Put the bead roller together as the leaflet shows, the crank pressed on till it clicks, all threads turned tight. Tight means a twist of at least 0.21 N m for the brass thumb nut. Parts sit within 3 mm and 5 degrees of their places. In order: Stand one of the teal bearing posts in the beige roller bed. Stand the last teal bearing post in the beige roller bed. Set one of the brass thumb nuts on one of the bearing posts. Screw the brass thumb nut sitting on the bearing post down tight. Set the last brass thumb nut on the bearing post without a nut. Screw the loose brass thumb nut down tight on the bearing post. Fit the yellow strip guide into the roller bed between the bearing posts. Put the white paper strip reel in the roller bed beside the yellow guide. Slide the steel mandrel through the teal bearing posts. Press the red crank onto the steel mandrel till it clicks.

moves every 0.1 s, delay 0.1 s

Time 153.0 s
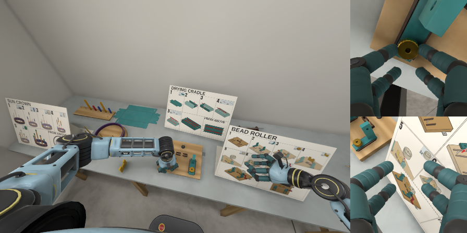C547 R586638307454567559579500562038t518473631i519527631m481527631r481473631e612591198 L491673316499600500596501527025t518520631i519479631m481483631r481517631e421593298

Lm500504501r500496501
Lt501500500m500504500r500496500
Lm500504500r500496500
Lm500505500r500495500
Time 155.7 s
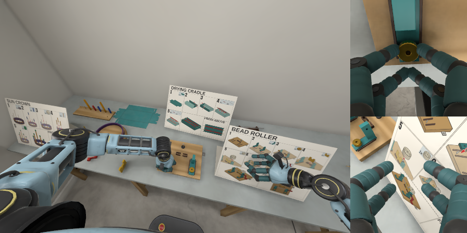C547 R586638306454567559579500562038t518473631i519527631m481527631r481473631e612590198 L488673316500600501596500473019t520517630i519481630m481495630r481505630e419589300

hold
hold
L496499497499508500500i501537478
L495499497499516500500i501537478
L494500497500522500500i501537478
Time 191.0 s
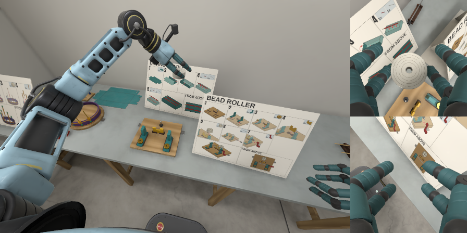C547 R607601280454567558578500562038t518473631i519527631m481527631r481473631e603589183 L506561374565570529540500408067t519542631i519458631m481468635r481533635e422558312

hold
hold
hold
hold
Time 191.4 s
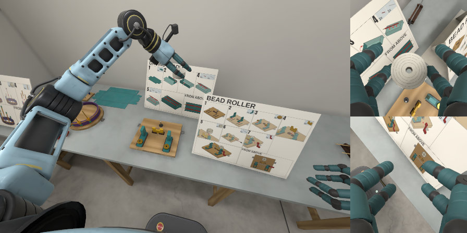C547 R607601280454567558578500562038t518473631i519527631m481527631r481473631e602589182 L506561374565571529540500408067t519542631i519458631m481468635r481533635e421558311

hold
L495509498500498500500
L491519497500495500500
L485533495500491500500
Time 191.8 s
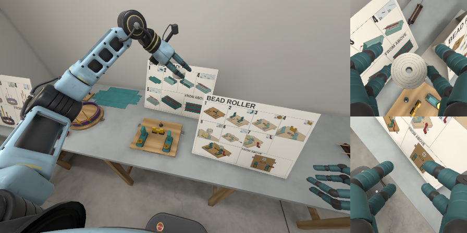C547 R607601280454567558578500562038t518473631i519527631m481527631r481473631e602589182 L506563373564571529541500409067t519542631i519458631m481468635r481533635e420560311

L480542494500488500500
L477551493500484500500
L475555492500482500500
L475557491500480500500
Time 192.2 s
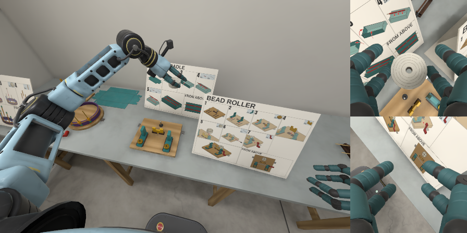C547 R607601280454567558578500562038t518473631i519527631m481527631r481473631e602589182 L501574373560571537552501414067t519542631i519458631m481468635r481533635e413564307

L475558491500478500500
L475557491500478500500
L475558491499478500500
L475558491500479500500
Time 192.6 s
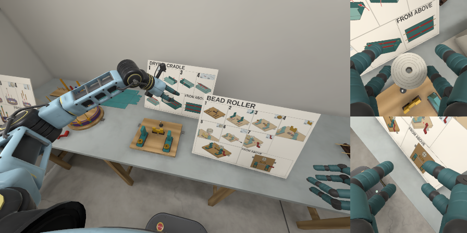C547 R607601280454567558578500562038t518473631i519527631m481527631r481473631e603589182 L492595370548571552573501431067t519542631i519458631m481468635r481533635e403572298

L476558492500479500500
L479553493500482500500
L482548494500485500500
L487540495500490500500
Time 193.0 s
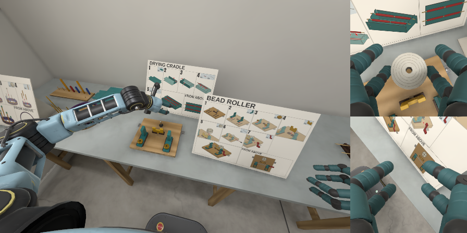C547 R607601280454567558578500562038t518473631i519527631m481527631r481473631e603589182 L484614368536571561586500449067t519542631i519458631m481468635r481533635e400577293

L492533496500493500500
L496521497
L499510498
hold
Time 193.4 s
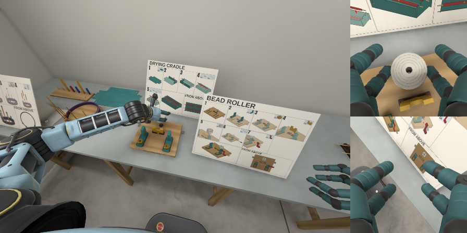C547 R607601280454567558578500562038t518473631i519527631m481527631r481473631e603589182 L481624368531571563590500456067t519542631i519458631m481468635r481533635e400580292

hold
hold
L499503498501500500500
L499506497501500499500
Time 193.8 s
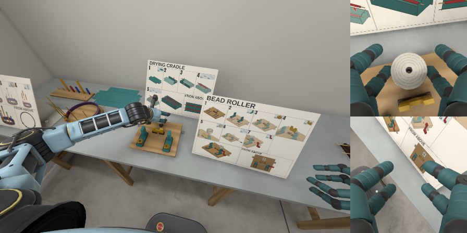C547 R607601280454567558578500562038t518473631i519527631m481527631r481473631e603589182 L481625368531571564590500456067t519542631i519458631m481468635r481533635e400581292

L498507497
L499506498
L499505499
L500505500
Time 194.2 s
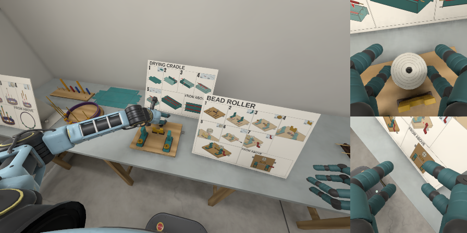C547 R607601280454567558578500562038t518473631i519527631m481527631r481473631e603589182 L481627367532570564590500456067t519542631i519458631m481468635r481533635e400582291

L499505500
L499505499
hold
hold
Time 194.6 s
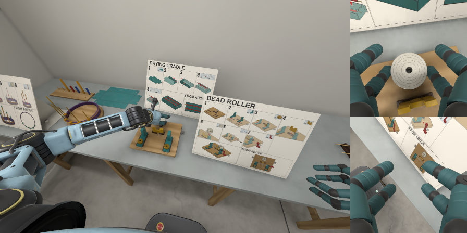C547 R607601280454567558578500562038t518473631i519527631m481527631r481473631e603589182 L481629367532570564590500456067t519542631i519458631m481468635r481533635e400582291

hold
hold
L500505499
L500510499
L499514499
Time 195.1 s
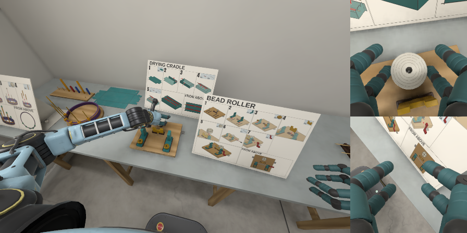C547 R607601280454567558578500562038t518473631i519527631m481527631r481473631e603589182 L481630367532570564590500456067t519542631i519458631m481468635r481533635e400583291

L499515499
L499513499
L499511499
L500506499501500500500
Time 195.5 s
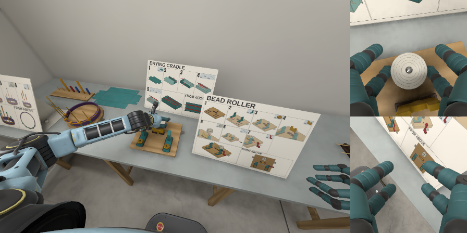C547 R607601280454567558578500562038t518473631i519527631m481527631r481473631e603589182 L481635367532570564590500456067t519542631i519458631m481468635r481533635e401584290

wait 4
Lm500505500r500495500
Lm500499500r500499500
Lt500502500i500498500m500498500r500502500
Lt500505500i500495500m500496499r500504499
L499499500t500506500i500494500m500491497r500509497
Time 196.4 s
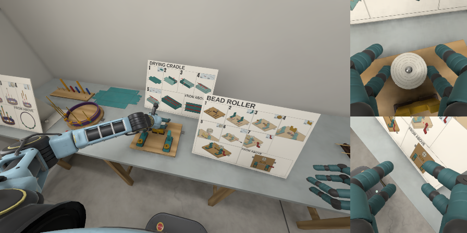C547 R607601280454567558578500562038t518473631i519527631m481527631r481473631e603589183 L481636367531570565590500456068t519543631i519458631m481466635r481534635e401585290

L499496500t500502500i500498500m500486496r500514496
L499489499t500497500i500503500m500491497r500508497
L500482499t500495500m500497498r500503498
L500473497r500498499
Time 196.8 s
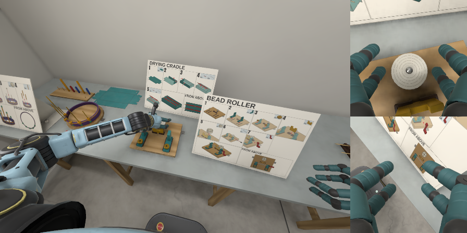C547 R607601280454567558578500562038t518473631i519527631m481527631r481473631e603589182 L481634367531570565590500456073t519545631i519455631m481455632r481545632e400584290

L499468495m500502500
L497470491r500498500
L497475488m500501500
L497485489m500501500
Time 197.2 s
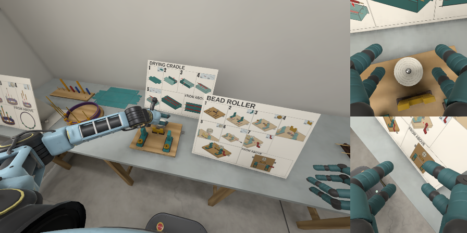C547 R607601280454567558578500562038t518473631i519527631m481527631r481473631e603589182 L481624365531569565590500456068t519543631i519458631m481457631r481543631e398580290

Lr500499500
hold
hold
hold
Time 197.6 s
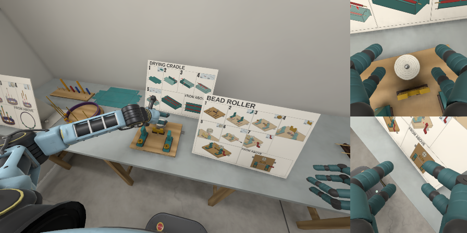C547 R607601280454567558578500562038t518473631i519527631m481527631r481473631e603589182 L480622363531570565590500456068t519542631i519458631m481458631r481542631e397580289

R499498499 L499498499
R499494499e500494500 L499494499e500492501
R499487499e500487500 L500487499e500485501
R500479499e500479500 L500479499e500478501
R500472499e501474501 L500472499e500474501
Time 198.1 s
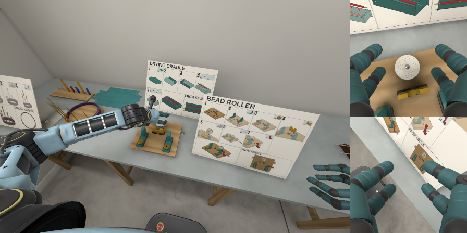C547 R607601280454567558578500562038t518473631i519527631m481527631r481473631e603588182 L480622363531570565590500456068t519542631i519458631m481458631r481542631e397578290

R500466499e502472501 L499466499e500471501
R499466499e502471501 L499467499e500471501
R499469499e501472501 L499469499e500472501
R499473499e500473500 L500473500e501473500
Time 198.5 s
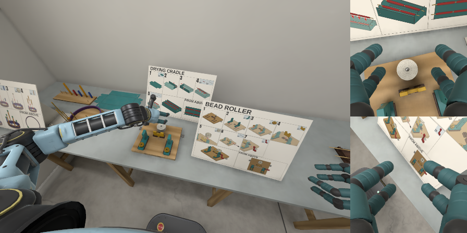C547 R607599280454567558578500562038t518473631i519527631m481527631r481473631e603589183 L480620363531570565590500456068t519542631i519458631m481458631r481542631e397579290

R499472499e500472500 L500471500e500472500
R499471499e500472500 L500471499e500472500
R499472499e500472500 L499472499e500472500
R499472499e500472500 L499473499e500472500
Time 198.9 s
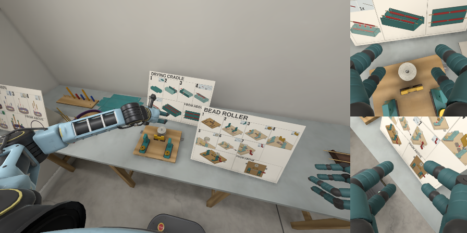C547 R607599280454567558578500562038t518473631i519527631m481527631r481473631e603588183 L481620363531570565590500456068t519542631i519458631m481458631r481542631e397577290

R499472499e500472500 L499472499e500472500
R500471499e500472500 L499471499e500472500
R500471499e500472500 L499471499e500472500
R500472499e500472500 L499472499e500472500
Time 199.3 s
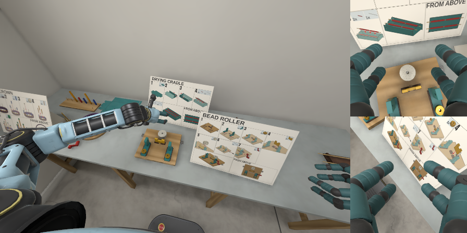C547 R607599280454567558578500562038t518473631i519527631m481527631r481473631e603588183 L480620363531570565590500456068t519542631i519458631m481458631r481542631e397577290

R499473499e500472500 L500473499e500472500
R499475499e499472499 L500476499e501473500
R499480499e498475499 L500481499e501477500
L499488499
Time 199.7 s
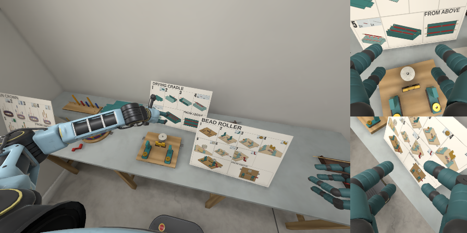C547 R607599280454567558578500562038t518473631i519527631m481527631r481473631e603589183 L481621363531570565590500456068t519542631i519458631m481458631r481542631e397579290

hold
hold
hold
hold
B502499505
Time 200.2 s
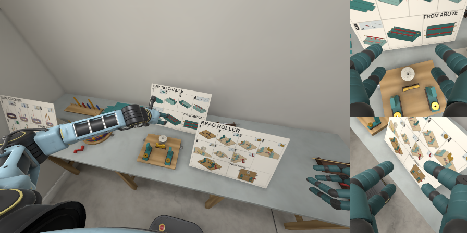C547 R607601280454567558578500562038t518473631i519527631m481527631r481473631e602589182 L480622363531570565590500456068t519542631i519458631m481458631r481542631e397579290

B505497516
B510494530
B515491542
B519489553
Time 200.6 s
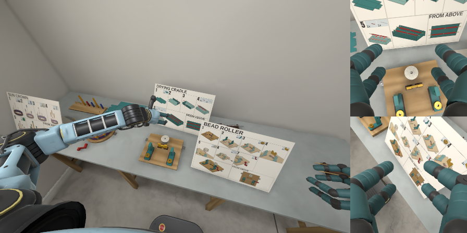C547 R607601280454567558578500562038t518473631i519527631m481527631r481473631e605589186 L481622364532569565590500456068t519542631i519458631m481458631r481542631e397579290

B522487563
B524486570
B525485574
B526485575
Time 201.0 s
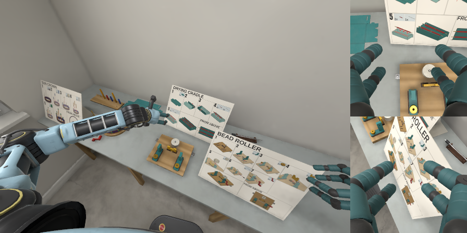C547 R607601280454567558578500562038t518473631i519527631m481527631r481473631e604589187 L480622364531570565590500456068t519542631i519458631m481458631r481542631e396579288

B527485575
B525486572
B523487566
B520489558
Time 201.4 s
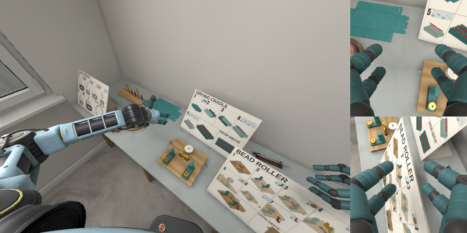C547 R607601280453567558578501562038t518473631i519527631m481527631r481473631e604589185 L480622363531570564590500456068t519542631i519458631m481458631r481542631e396579288

B517491548
B512493536
B508495522
B503498509
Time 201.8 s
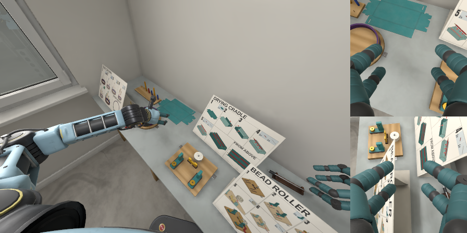C547 R607601280454567558578501562038t518473631i519527631m481527631r481473631e603589182 L480622363531570564590500456068t519542631i519458631m481458631r481542631e396579288

hold
hold
hold
hold
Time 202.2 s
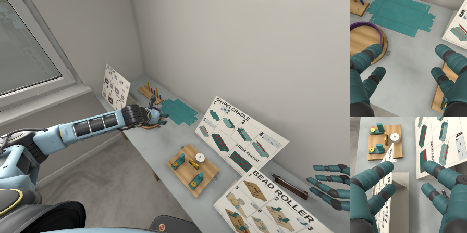C547 R607601280454567558578500562038t518473631i519527631m481527631r481473631e602589183 L480622363531569565590500456068t519542631i519458631m481458631r481542631e397579290

hold
hold
hold
hold
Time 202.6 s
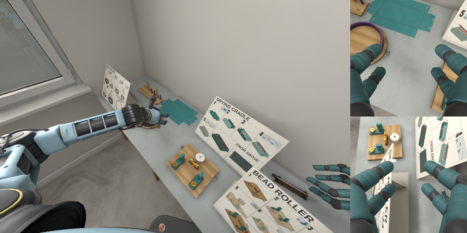C547 R607601280454567558578500562038t518473631i519527631m481527631r481473631e602589182 L480622363531570565590500456068t519542631i519458631m481458631r481542631e397579289

R506508500499500498500t500504500i500496500m500495500r500505500
R513517503498499496500
R522529506496499494500t500504500i500496500m500495500
R528537507494498491500t500504500i500496500m500495500r500505500
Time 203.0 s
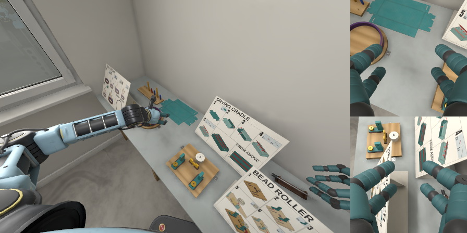C547 R609603281454568557578500563033t518475631i519525631m481524631r481476631e603589183 L480622363531570565590500456068t519542631i519458631m481458631r481542631e397579290

R533544508492498488500t500504500i500496500m500496500r500504500
R536547508491498485500t500504500i500496500
R538549508490498483500t501500500i500499500r500501500
R538550509490498482500t500504499i500493499m500491498r500508498
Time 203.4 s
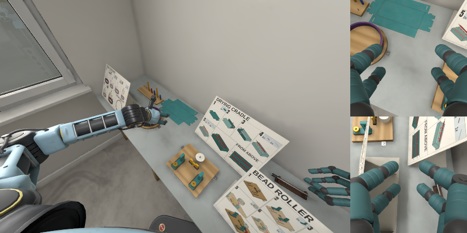C547 R620619284462578549576495565024t518480631i519520631m481519631r481481631e610585188 L480622363531570565590500456068t519542631i519458631m481458631r481542631e397579290

R538551509489497481500t500501500i500498500m500499500r500501500
R538551509489497480500t500504499i500494498m500494498r500506498
R538551509490497479500t500499501i500501501m500503501r500497501e524479527
R538551509490497479500t500499501m500503501e523478530
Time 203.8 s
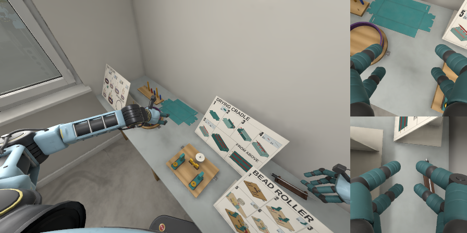C547 R633636287477590538572489569017t519483630i519516630m481515630r481485630e617580196 L480622363531570565590500456068t519542631i519458631m481458631r481542631e397579289

R537551509491497479500
R538550508491497479500
R540550507492498480500e508504536
R540549507493498481500
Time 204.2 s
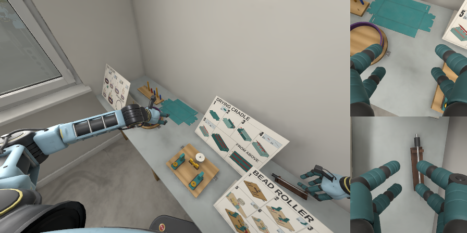C547 R645653290496596528566482573021t519481631i519518631m481518631r481482631e623575208 L480622363531570565590500456068t519542631i519458631m481458631r481542631e397579289

R535546507495498484500
R527543508496498487500
R517537506497498490500
R508531504498499493500
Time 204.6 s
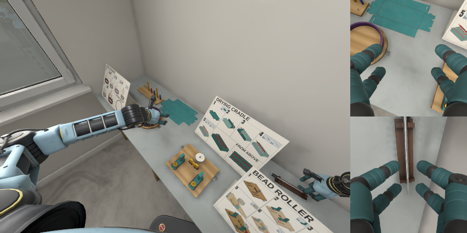C547 R657668292511597522561476575021t519481631i519518631m481518631r481482631e620586217 L480622363531570565590500456068t519542631i519458631m481458631r481542631e397579289

R502520502
hold
hold
hold
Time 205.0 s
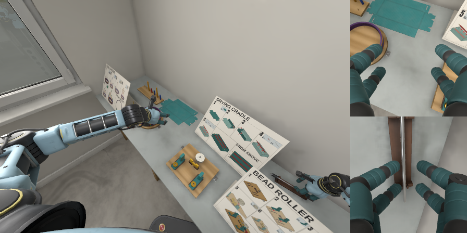C547 R659675293515597520559474576021t519481631i519518631m481518631r481482631e618590219 L480622363531570565590500456068t519542631i519458631m481458631r481542631e397579289

hold
R497504499
R496509498
R496513498500501499500
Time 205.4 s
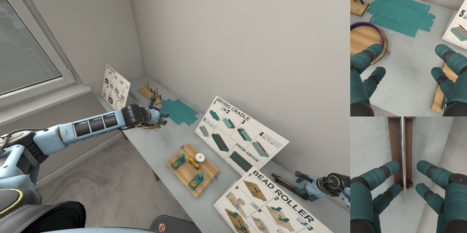C547 R658676293516597521559474576021t519481631i519518631m481518631r481482631e618590220 L480622363531570565590500456068t519542631i519458631m481458631r481542631e397579289

R498514499
R500514500
R500513501500500500500
R500511501
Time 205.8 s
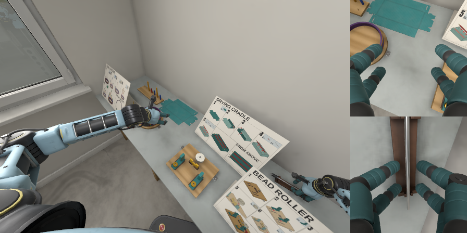C547 R658681293516597520560474576021t519481631i519518631m481518631r481482631e616593222 L480622363531570565590500456068t519542631i519458631m481458631r481542631e397579289

R500508501
R500505500
hold
hold
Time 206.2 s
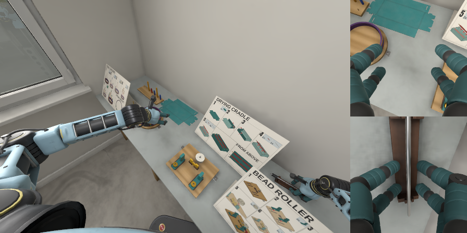C547 R659684293516597520560474576021t519481631i519518631m481518631r481482631e615594223 L480622363531570565590500456068t519542631i519458631m481458631r481542631e397579289

hold
Rt500505500i500495500m500495500r500505500
hold
Rt500506500i500495500m500494500r500505500
Rt500506500i500495500m500494500r500505500
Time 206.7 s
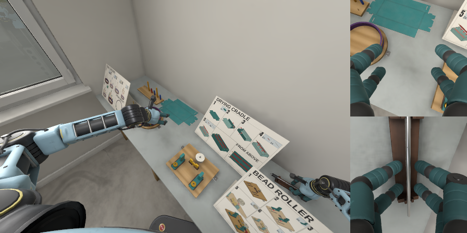C547 R659684293516597520560474576012t519486631i519514631m481514631r481486631e615594223 L480622363531570565590500456068t519542631i519458631m481458631r481542631e397579289

Rt500505500i500495500m500494500r500505500
Rt500506500i500495500m500494500r500505500
Rt500506500i500495500m500494500r500505500
Rt500501500i500499500m500498500r500501500
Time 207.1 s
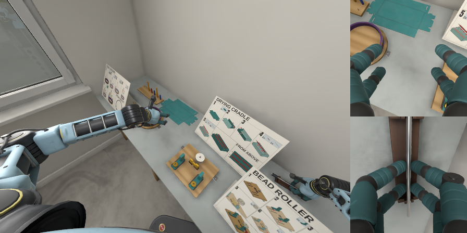C547 R659684293516597520560474576003t519491632i519510632m481509632r481490631e615594223 L480622363531570565590500456068t519542631i519458631m481458631r481542631e397579289

Rt500504497i500493496m500492496r500506497
Rt500508495i500486493m500486493r500512494
Rt500511494i500483491m500482490r500516491
Rm500484491r500516492
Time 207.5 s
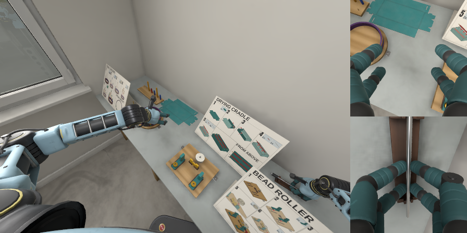C547 R659684293516597520560474576001t519492631i519509631m481508631r481491631e615594223 L480622363531570565590500456068t519542631i519458631m481458631r481542631e397579289

Ri500485493m500485492
Rr500515493
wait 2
R499497499
R499495499
R499491499
